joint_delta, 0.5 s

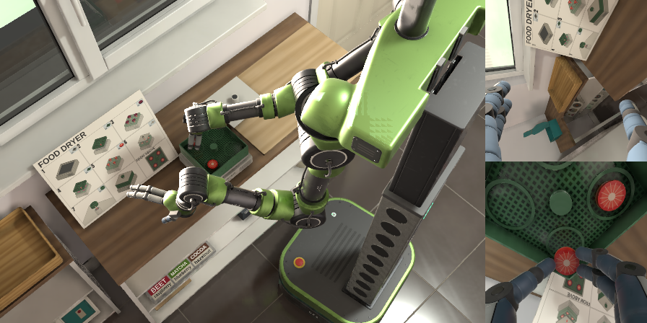R joints -44 38 47 -39 -84 -72, 585 173 146, 14 15 -98, -56 83 5, 24, tips 0 -21 145, 12 20 147, -12 20 146. L joints 39 -2 129 0 -109 -21, 467 488 320, 78 32 -54, -54 -9 -83, 126, tips 0 75 145, 12 -74 147, -12 -74 147. Torso joints 701. Camera -195 824 1763, 32 -37 -87, -80 -59 -5

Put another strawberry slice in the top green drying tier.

R500520413493552543485t500504499i500496499m500497499
